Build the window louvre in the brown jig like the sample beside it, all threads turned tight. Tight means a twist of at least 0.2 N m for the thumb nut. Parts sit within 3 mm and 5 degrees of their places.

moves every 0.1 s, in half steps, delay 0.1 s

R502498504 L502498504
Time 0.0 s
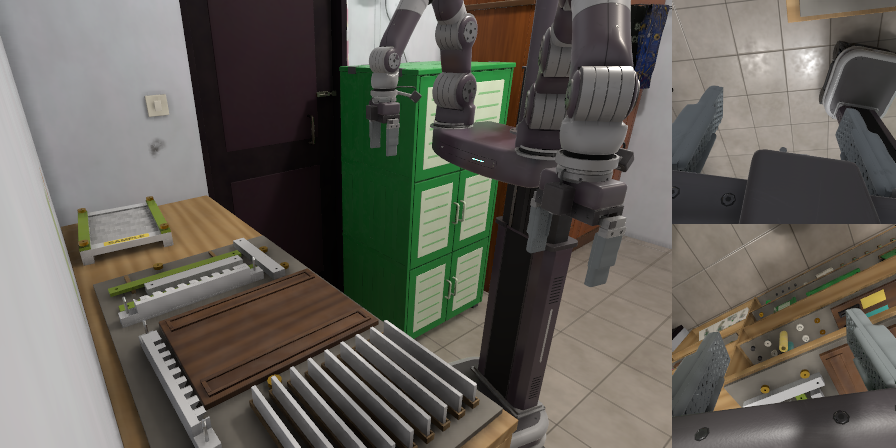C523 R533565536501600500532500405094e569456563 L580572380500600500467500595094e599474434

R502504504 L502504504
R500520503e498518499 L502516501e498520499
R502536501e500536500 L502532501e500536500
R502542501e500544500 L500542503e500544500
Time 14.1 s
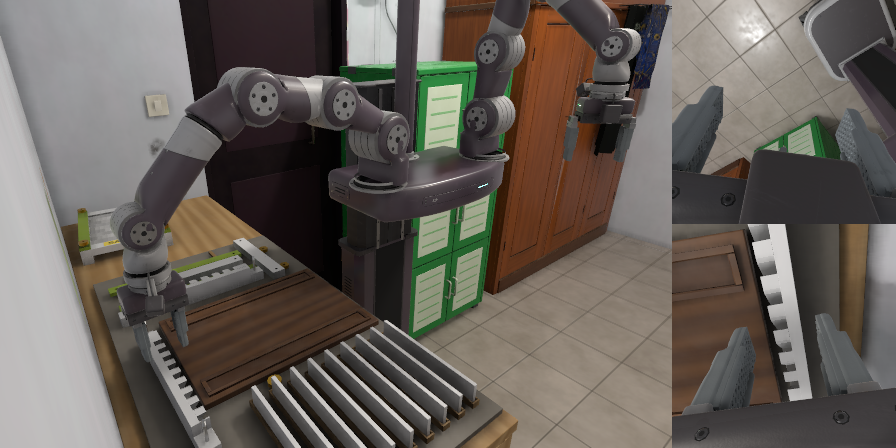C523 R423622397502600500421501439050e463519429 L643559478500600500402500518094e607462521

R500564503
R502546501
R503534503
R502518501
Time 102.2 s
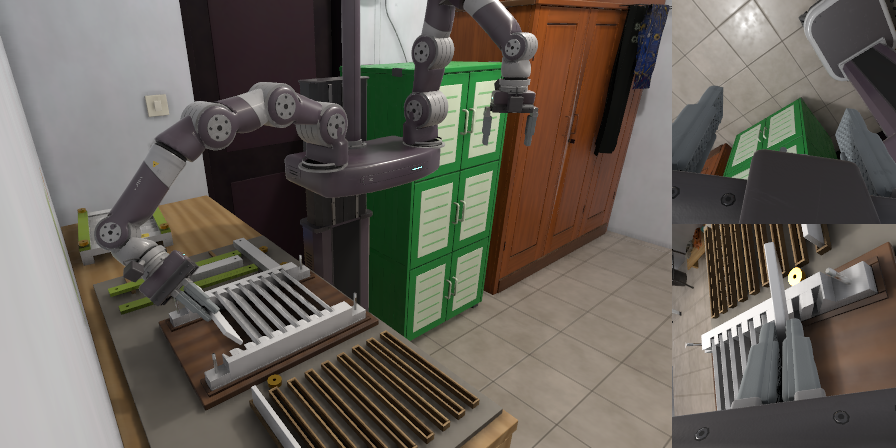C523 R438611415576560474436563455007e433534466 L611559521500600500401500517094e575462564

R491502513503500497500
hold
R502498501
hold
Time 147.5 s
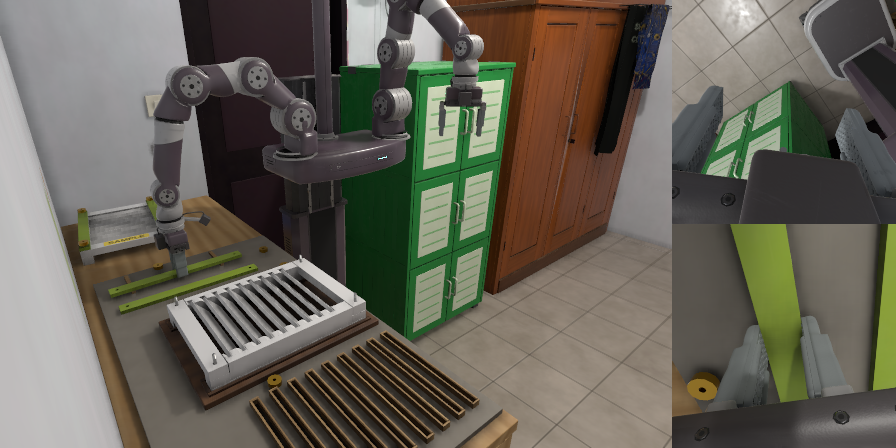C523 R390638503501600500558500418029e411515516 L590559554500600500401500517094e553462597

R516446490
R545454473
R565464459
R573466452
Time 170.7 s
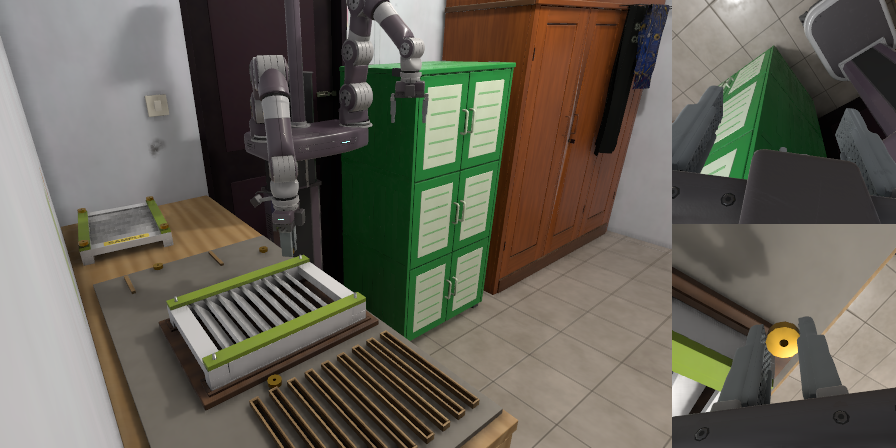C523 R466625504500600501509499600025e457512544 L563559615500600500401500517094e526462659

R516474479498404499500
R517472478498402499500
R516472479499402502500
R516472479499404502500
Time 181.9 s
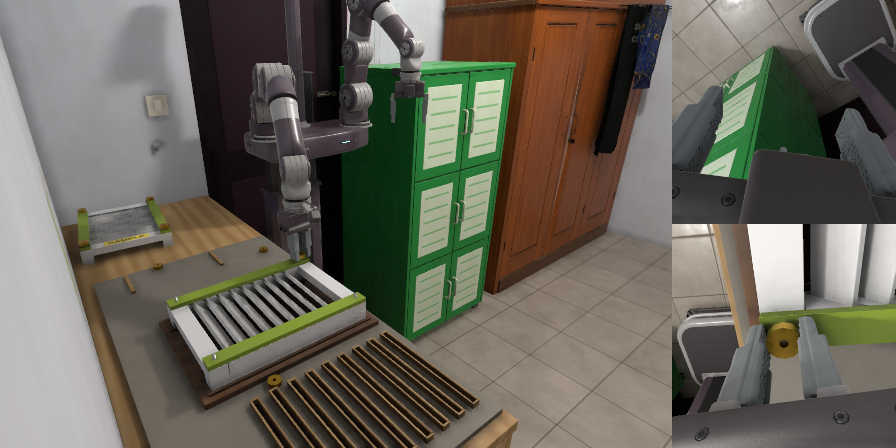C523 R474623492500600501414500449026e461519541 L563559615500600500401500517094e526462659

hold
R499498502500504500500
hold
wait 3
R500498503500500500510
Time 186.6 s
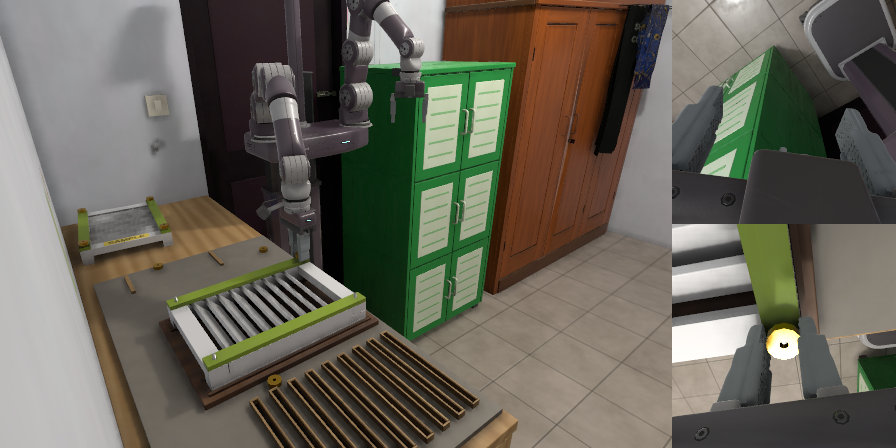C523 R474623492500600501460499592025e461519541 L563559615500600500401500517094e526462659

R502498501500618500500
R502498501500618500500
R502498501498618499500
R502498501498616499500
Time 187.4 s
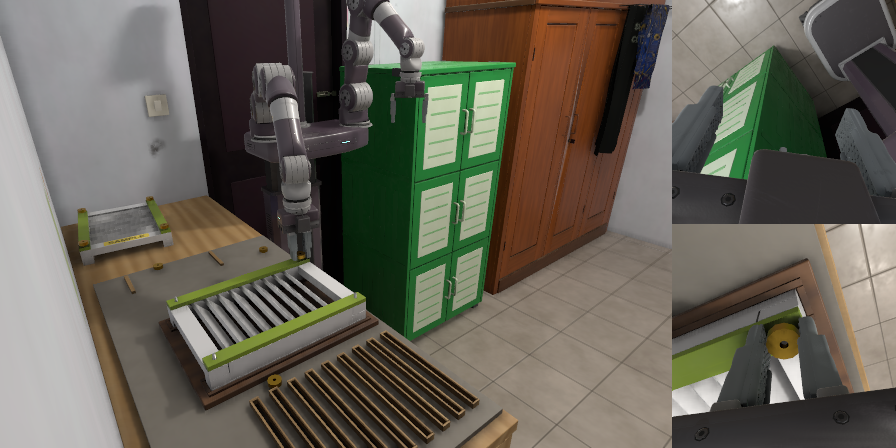C523 R474623492500600501598500518025e461519541 L563559615500600500401500517094e526462659

R500498500498618499500
R500498500498616499500
R500498500498618499500
R499500502498618499500
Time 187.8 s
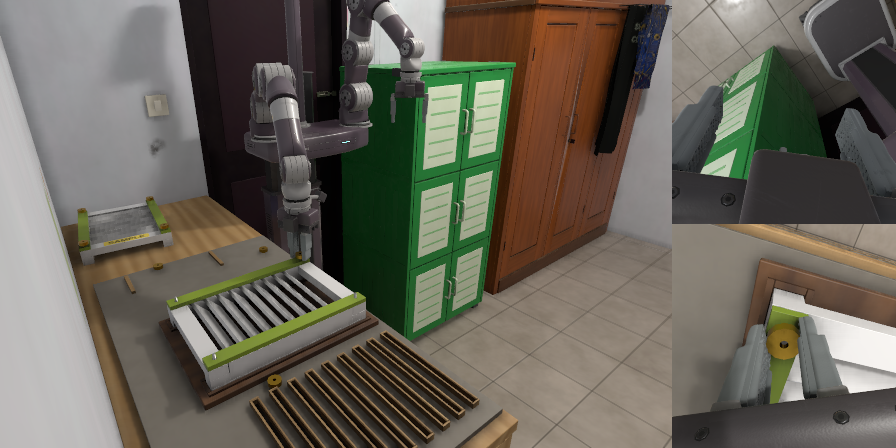C523 R474623492500600501582501443025e461519541 L563559615500600500401500517094e526462659

R499500502498618499500
R499500502500616500500
R499500502500616500500
R499500502498618499500
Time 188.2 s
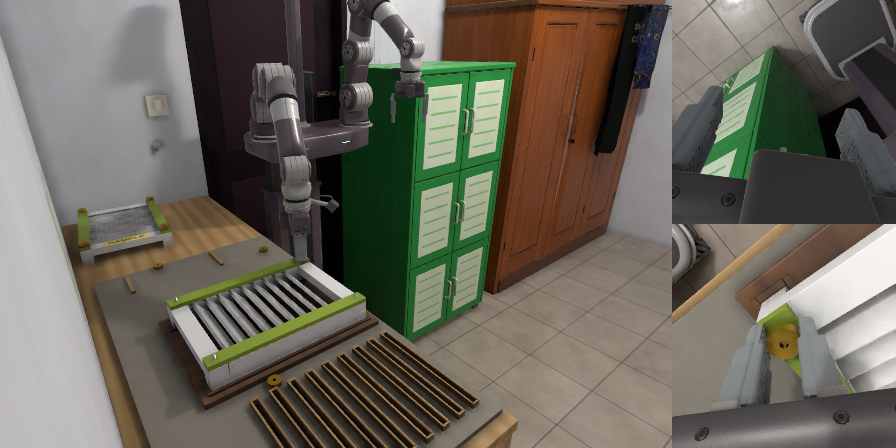C523 R474623492500600501495501400025e461519541 L563559615500600500401500517094e526462659

R499500502498618499500
R499500502500618500500
R500500503500618500500
R500500503500590500500
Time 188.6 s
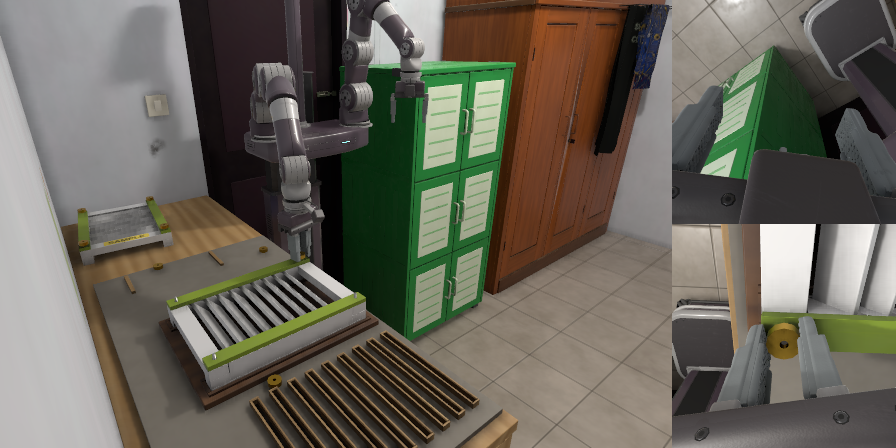C523 R474623492500600501418501442025e461519541 L563559615500600500401500517094e526462659

R500500503500542500500
hold
hold
R500500503500500500510
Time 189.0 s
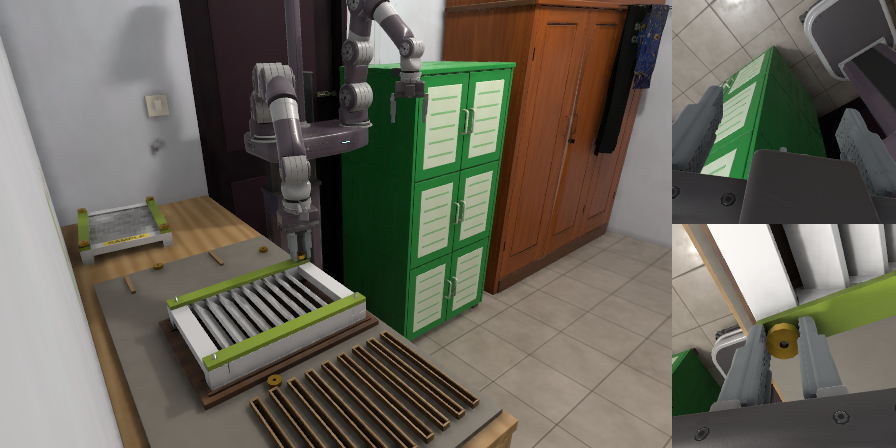C523 R474623492500600501409500458025e461519541 L563559615500600500401500517094e526462659

R500500503500500500509
hold
hold
R499496502500490500500
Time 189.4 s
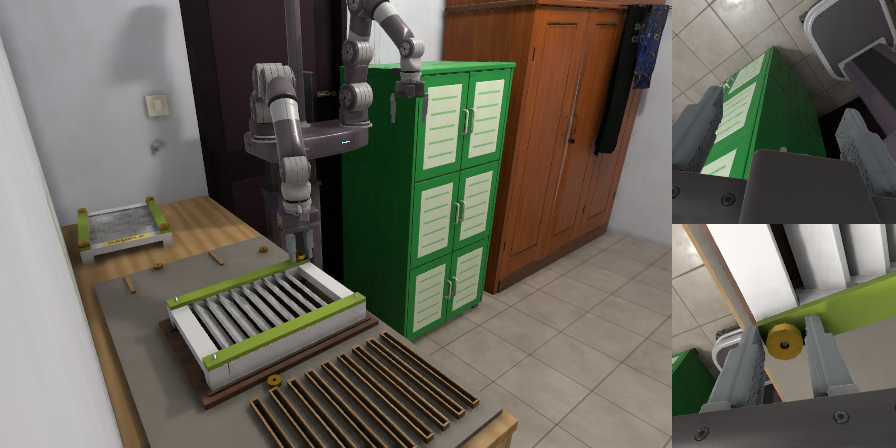C523 R474623492500600501409500459034e461519541 L563559615500600500401500517094e526462659

R499496502500448500500
R500498503500406500500
R500498503500388500500
R499498502500382500500
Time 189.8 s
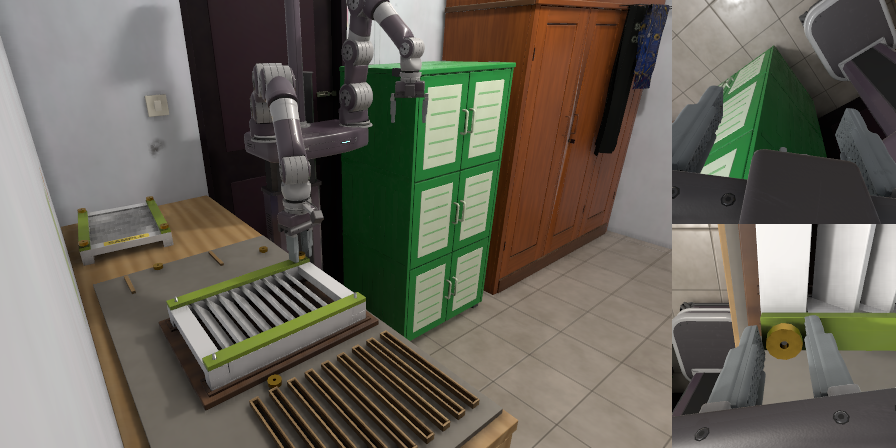C523 R474623492500600501439501421034e461519541 L563559615500600500401500517094e526462659

R499498502500382500500
R500498503500382500500
R500498503500382500500
R500498503500384500500
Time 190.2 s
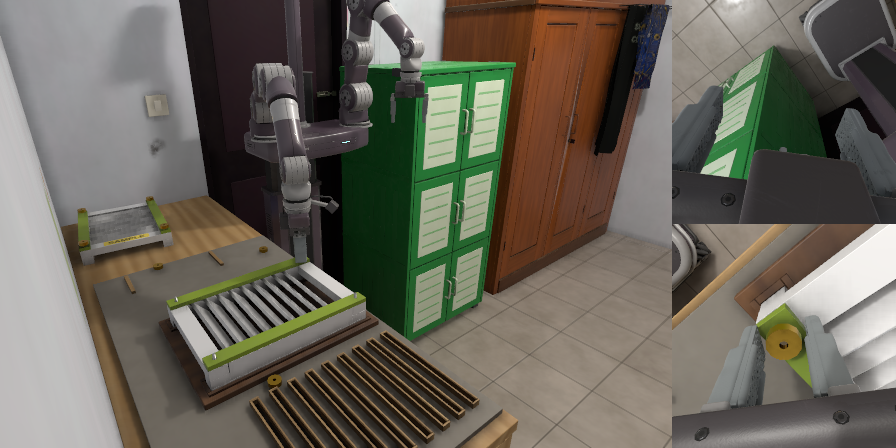C523 R474623492500600501536501407034e461519541 L563559615500600500401500517094e526462659

R499498502500384500500
R499496502500382500500
R500496503500382500500
R500498503500382500500
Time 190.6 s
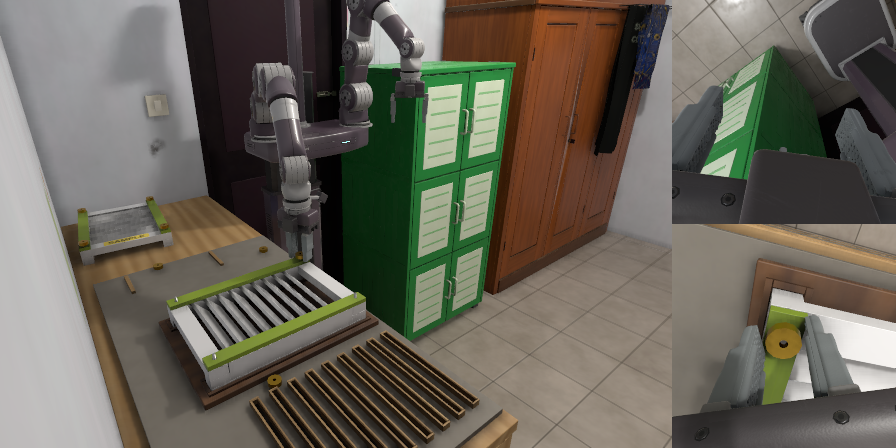C523 R474623492500600501595500470034e461519541 L563559615500600500401500517094e526462659

R500498503500384500500
R499498502500384500500
R499498502500382500500
R500498503500382500500
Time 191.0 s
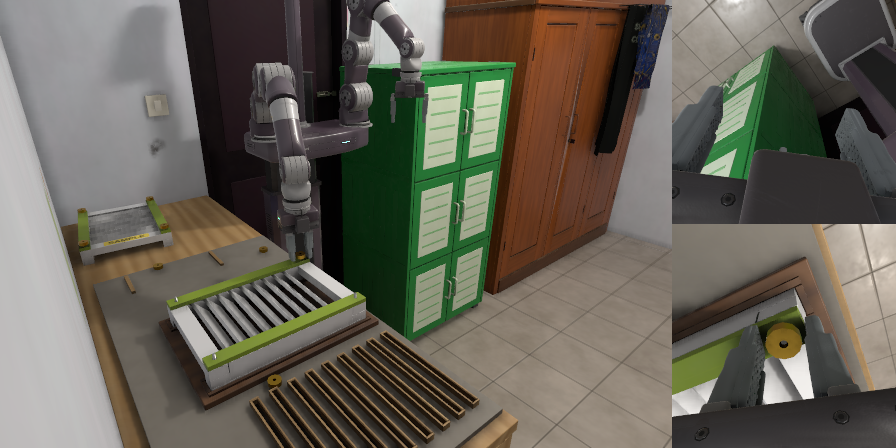C523 R474623492500600501583499556034e461519541 L563559615500600500401500517094e526462659

R500498503500384500500
R500498503499384502500
R499498502499382502500
R499498502500382500500
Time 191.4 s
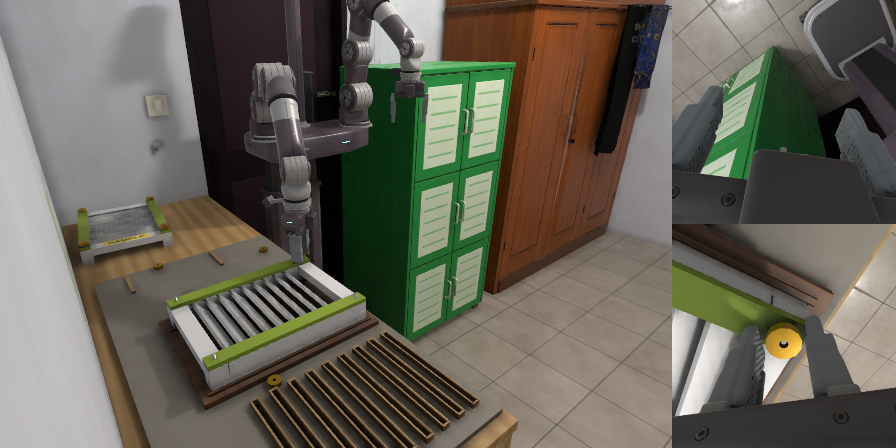C523 R474623492500600501508499600034e461519541 L563559615500600500401500517094e526462659

R499498502500384500500
R500498503500384500500
R500498503500382500500
R500498503500382500500
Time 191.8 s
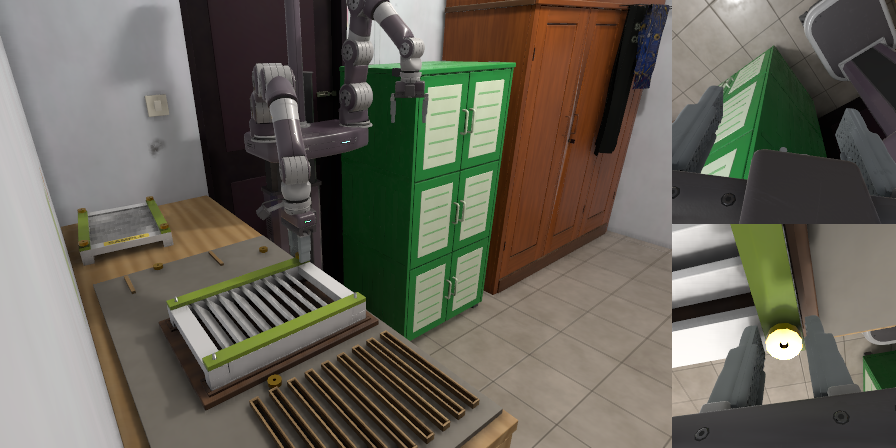C523 R474623492500600501435499576034e461519541 L563559615500600500401500517094e526462659

R500498503498382499500
R499496502498392499466
R499496502500434500500
R499498502500478500500
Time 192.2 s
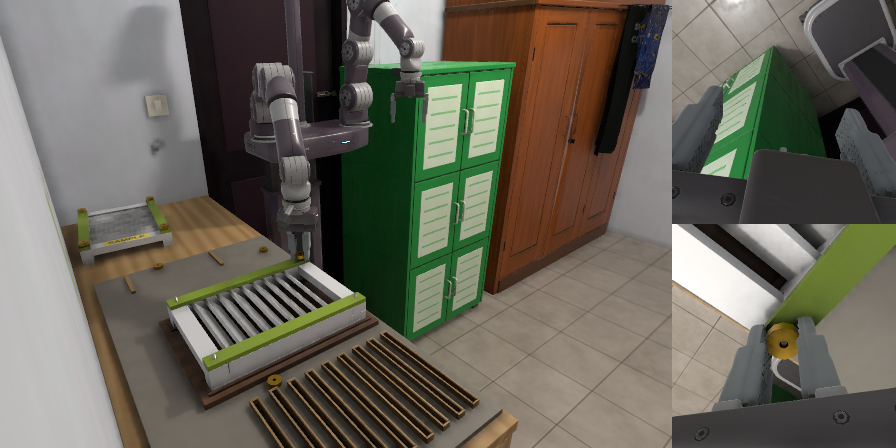C523 R474623492500600501400500502024e461519541 L563559615500600500401500517094e526462659

hold
R499498502499508502500
R499498502500550500500
R499498502500594500500
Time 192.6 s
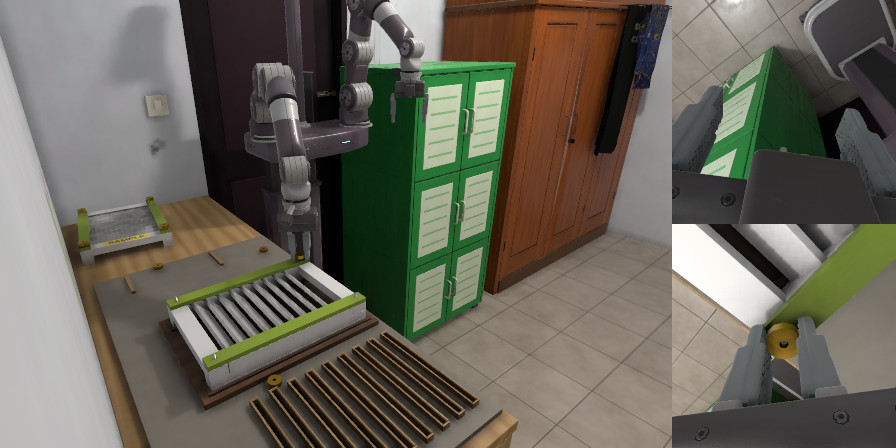C523 R474623492501600501401500517024e461519541 L563559615500600500401500517094e526462659

R499498502500614500500
R499498502500618500500
R499498502500618500500
R499498502500616500500
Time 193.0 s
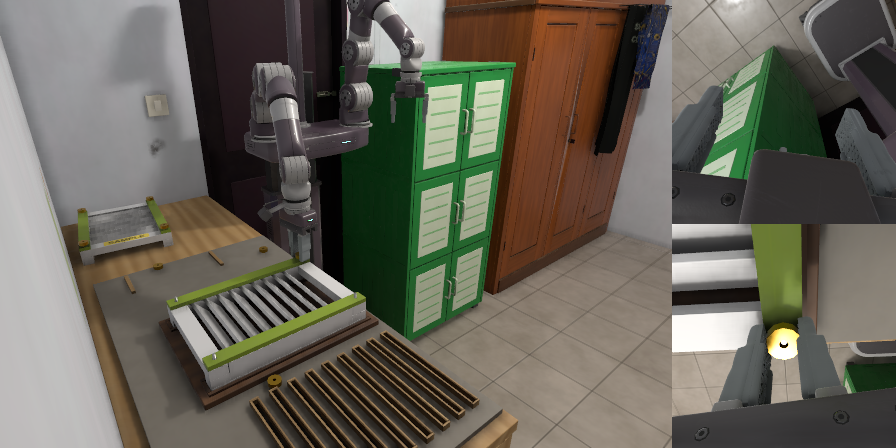C523 R474623492500600500450500587024e461519541 L563559615500600500401500517094e526462659

R499498502500616500500
R499498502501618498500
R499498502501618498500
R499498502500618500500
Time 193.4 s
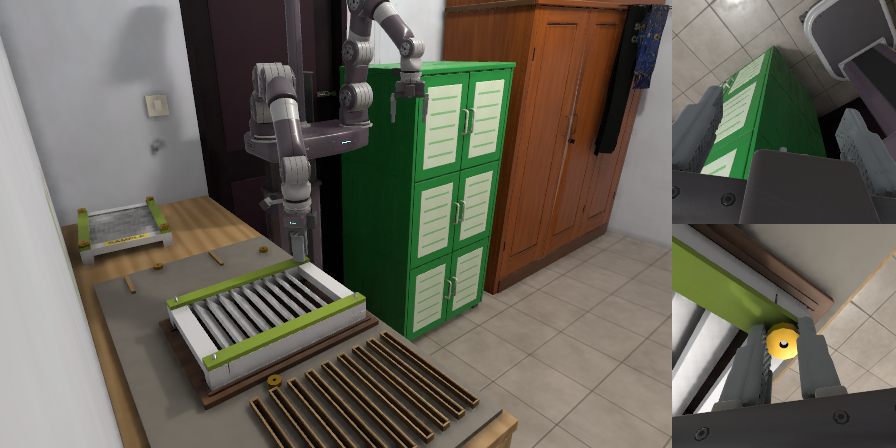C523 R474623492500600500526500596024e461519541 L563559615500600500401500517094e526462659

R500498503500618500500
R500498503500616500500
R500498503500616500500
R500498503498618499500
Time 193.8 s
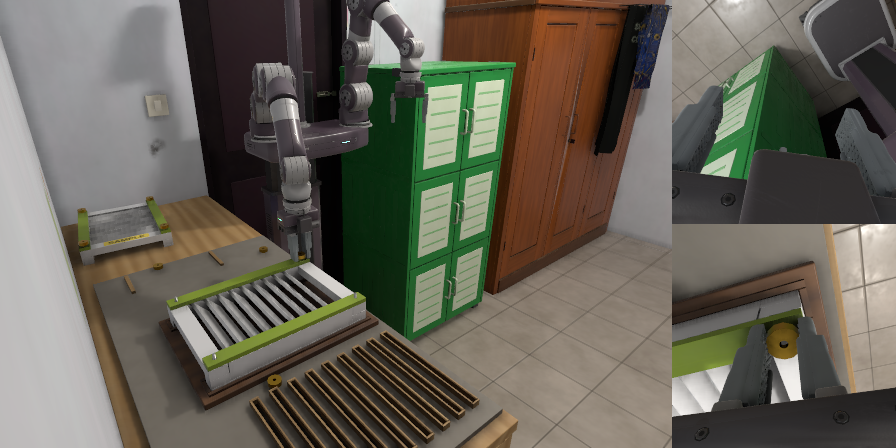C523 R474623492500600501596500529024e461519541 L563559615500600500401500517094e526462659

R500498503498618499500
R500498503500618500500
R500498503498618499500
R500498503498616499500
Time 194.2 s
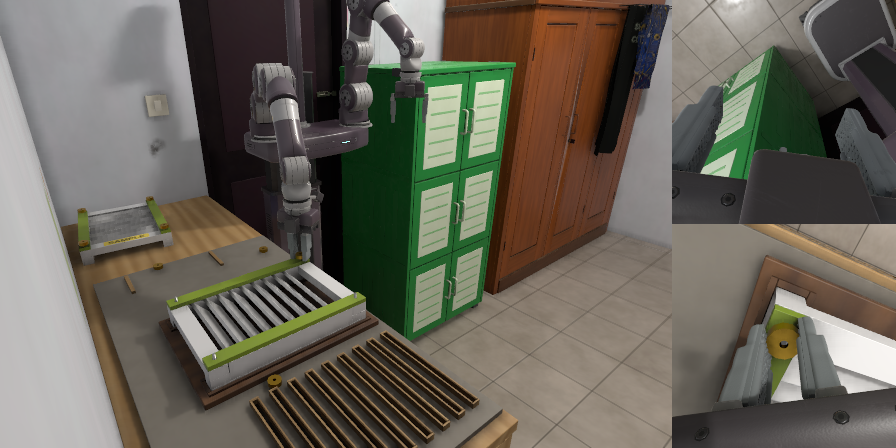C523 R474623492500600501582501442024e461519541 L563559615500600500401500517094e526462659

R500498503498616499500
R500498503498618499500
R500498503498618499500
R500498503498618499500
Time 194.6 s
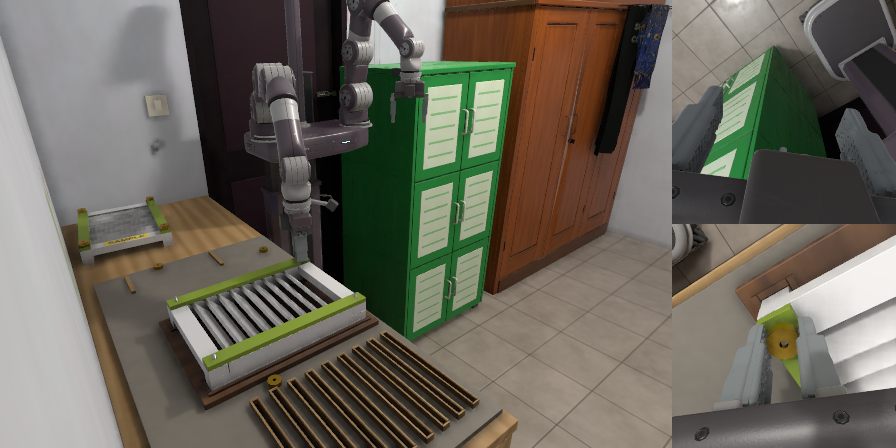C523 R474623492500600501517501402024e461519541 L563559615500600500401500517094e526462659

R502498501498618499500
R502498501500618500500
R502498501498618499500
R500498503498608499500
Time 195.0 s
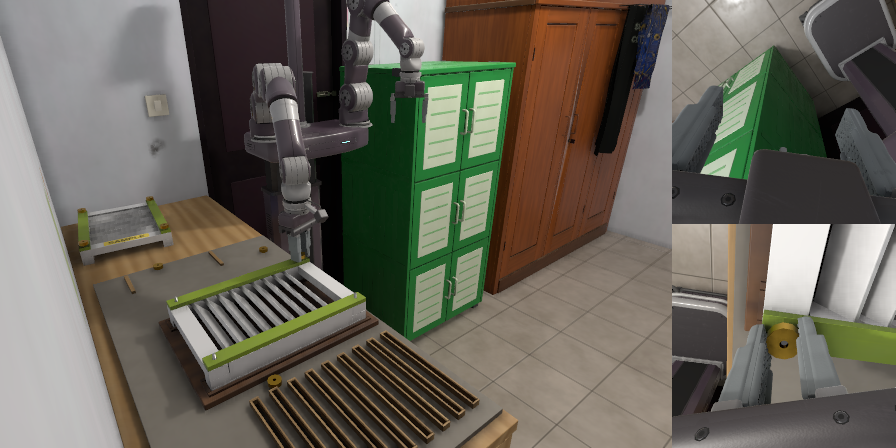C523 R474623492500600501426501433024e461519541 L563559615500600500401500517094e526462659

R499498502500566500500
R499498502500524500500
hold
hold
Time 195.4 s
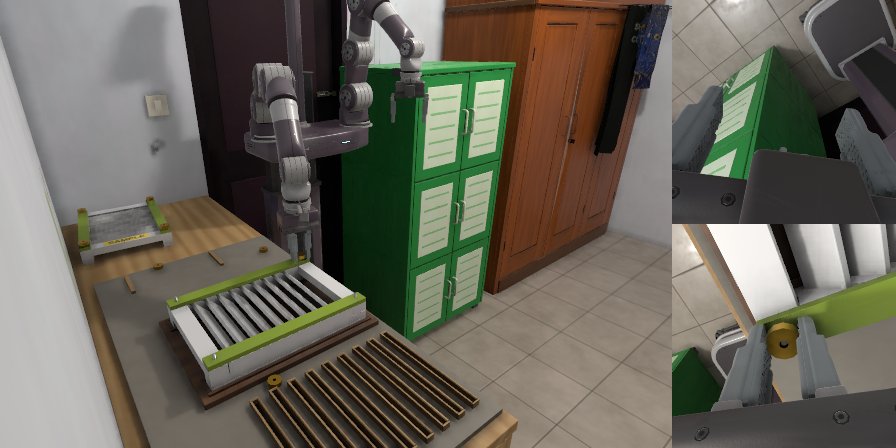C523 R474623492500600501409501458024e461519541 L563559615500600500401500517094e526462659

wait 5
R499498502500500500510
hold
hold
hold
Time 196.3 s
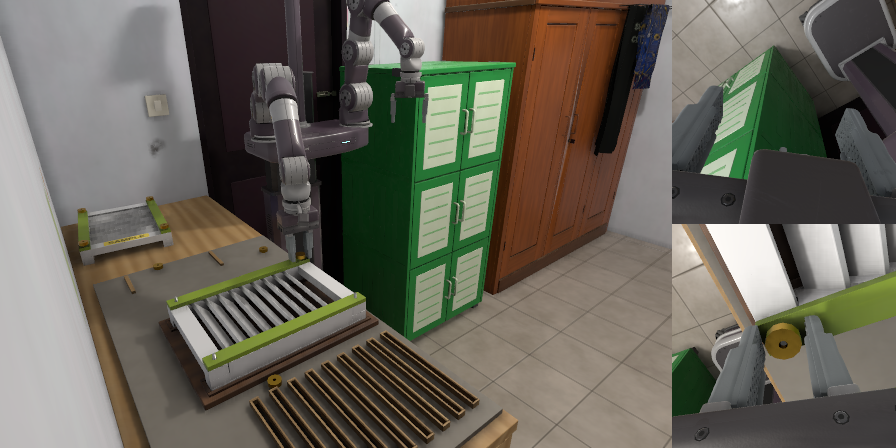C523 R474623492500600501409501458034e461519541 L563559615500600500401500517094e526462659

R500498503500476500500
R500498503499432502500
R499498502497404500500
R499498502500396500500
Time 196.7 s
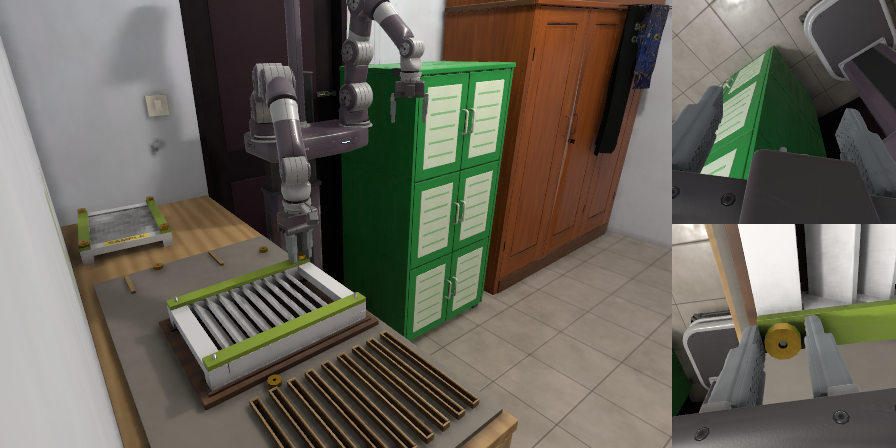C523 R474623492500600501428500430034e461519541 L563559615500600500401500517094e526462659

R500498503500396500500
R500498503500396500500
R500496503500396500500
R500496503500396500500
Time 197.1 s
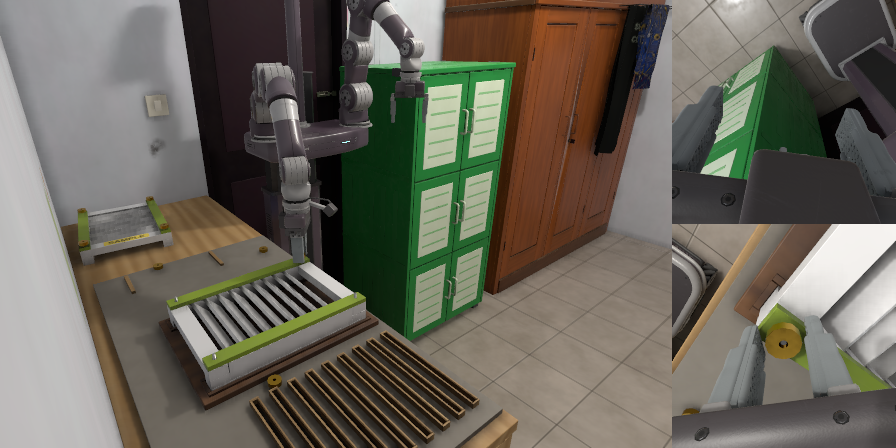C523 R474623492500600500510500400034e461519541 L563559615500600500401500517094e526462659

R499498502500394500500
R499498502500394500500
R499498502500396500500
R500498503500396500500
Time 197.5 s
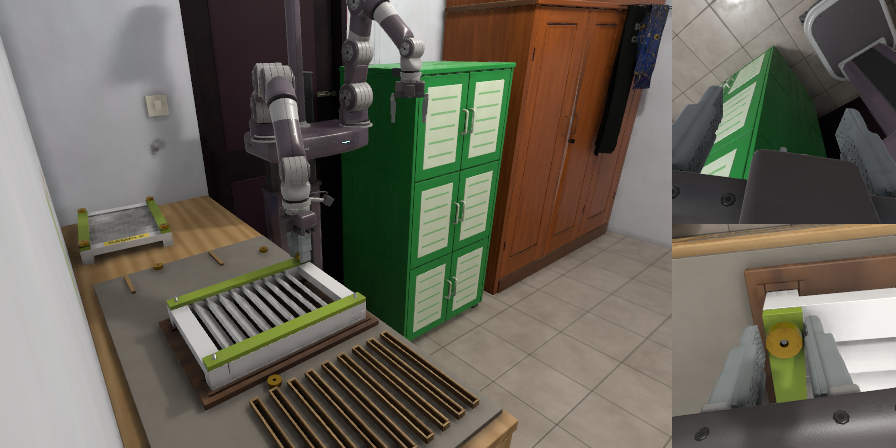C523 R474623492500600500572500431034e461519541 L563559615500600500401500517094e526462659

R500498503500394500500
R500498503499396502500
R499498502499396502500
R500496503500394500500
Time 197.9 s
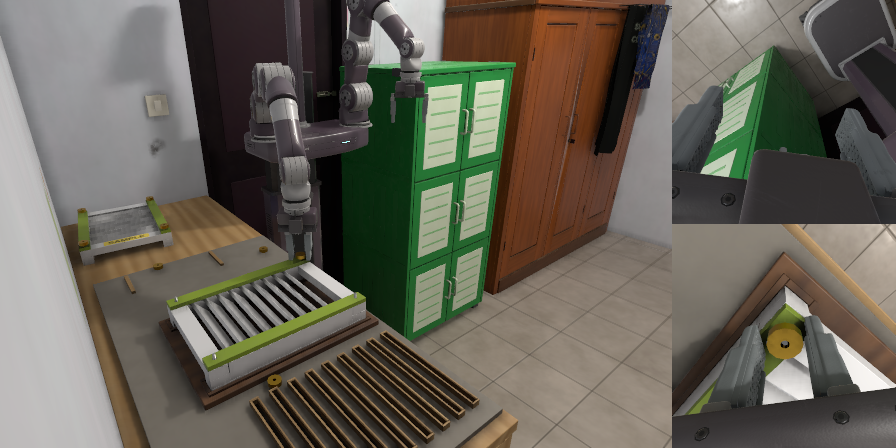C523 R474623492500600500599500514034e461519541 L563559615500600500401500517094e526462659

R500496503500396500500
R499498502500396500500
R499498502500418500466
R500498503499462502500
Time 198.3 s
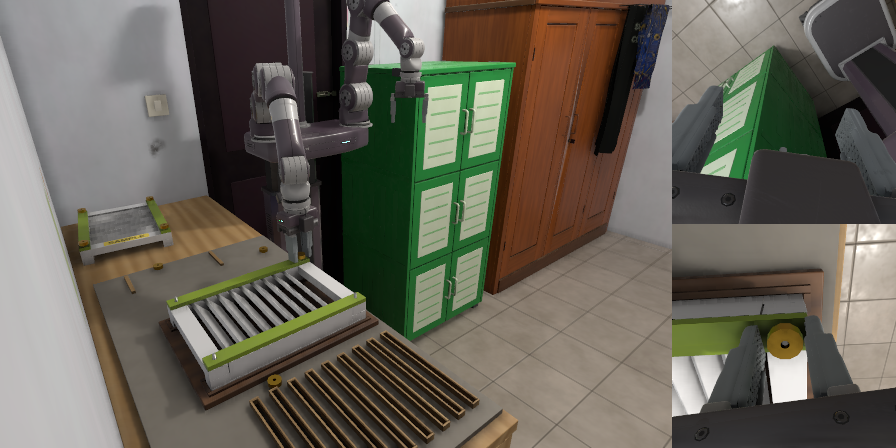C523 R474623492501600501564499577026e461519541 L563559615500600500401500517094e526462659

hold
hold
R500498503500526500500
R500498503500572500500
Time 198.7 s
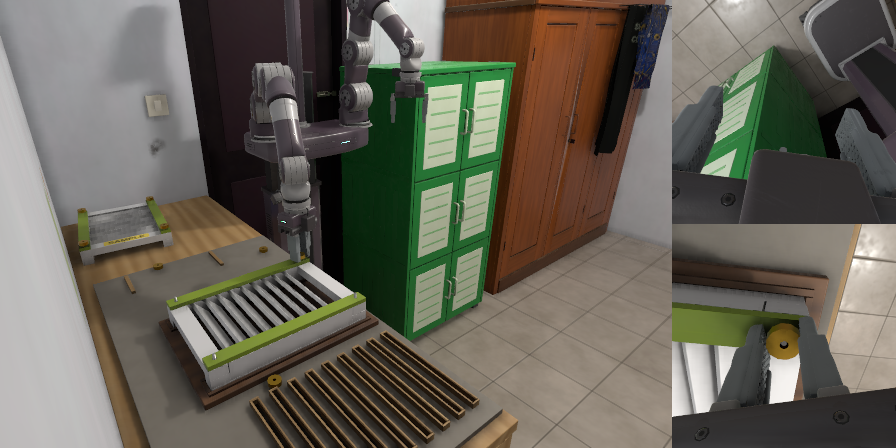C523 R474623492500600501567499574026e461519541 L563559615500600500401500517094e526462659

R500498503500602500500
R499498502500610500500
R499498502500612500500
R499498502500612500500
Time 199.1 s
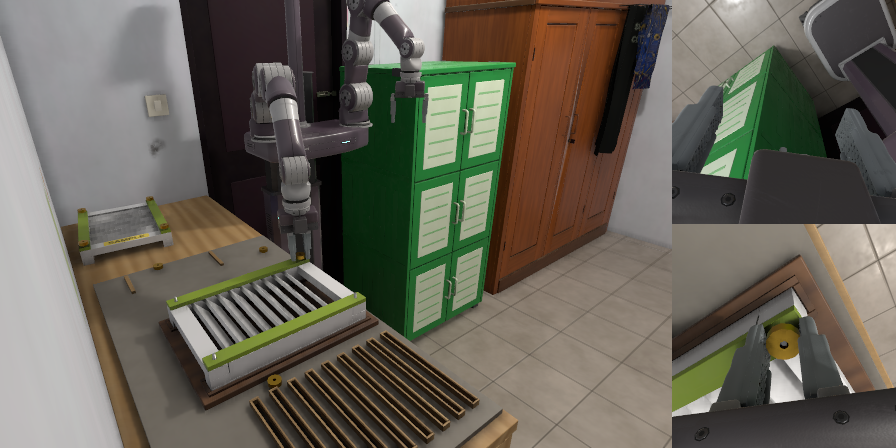C523 R474623492500600500600500502026e461519541 L563559615500600500401500517094e526462659

R499498502500612500500
R499498502500614500500
R499498502500614500500
R499496502500612500500
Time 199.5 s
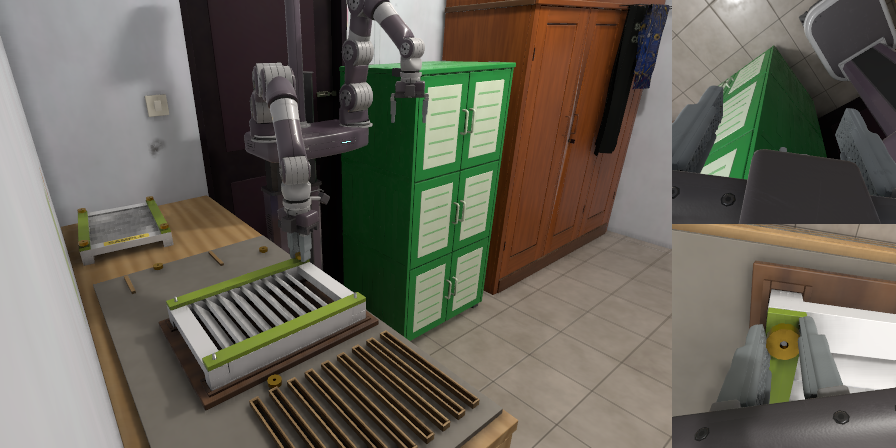C523 R474623492500600501574501433026e461519541 L563559615500600500401500517094e526462659

R499496502498612499500
R499496502498612499500
R497496503500586500500
R497496503500542500500
